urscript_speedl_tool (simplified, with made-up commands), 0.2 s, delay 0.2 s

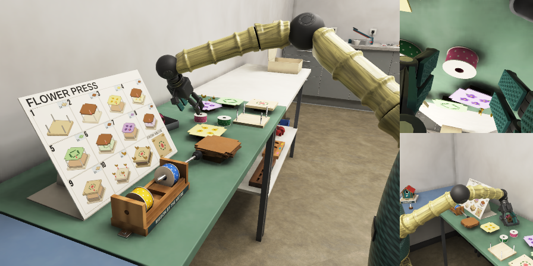R -28 370 1255, 36 78 51, -82 0 57, 74. Camera 447, 1 36 93, 100 -2 0

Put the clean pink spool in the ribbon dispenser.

speedl(in_tool([0.000, 0.000, 0.000, 0.00, 0.00, 0.00]), a=5)
rq_move(87)
